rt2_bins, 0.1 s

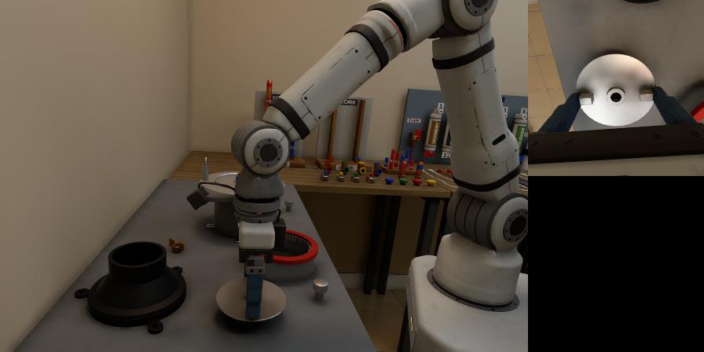R 433 300 870, 0 0 -100, 41 -91 0, 97. Camera 268 748 1175, 32 -91 -25, -94 -34 6

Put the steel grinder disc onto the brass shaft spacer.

0 132 120 146 128 128 128 52
